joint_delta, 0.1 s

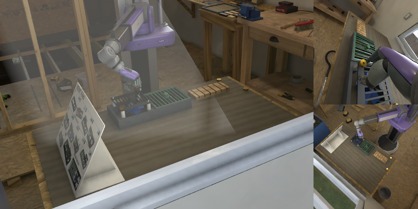R joints 28 86 164 37 -94 -102, 637 -185 125, 0 1 -100, 28 96 1, 22, tips 15 21 122, 13 81 123, 6 36 87, -9 31 78, -18 32 70. Torso joints 691. Base. Camera 2174 -436 870, -85 20 -48, 27 96 -7

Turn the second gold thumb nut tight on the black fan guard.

R504501517493470461497t500500500i500494500m500500500r500500499l500500500
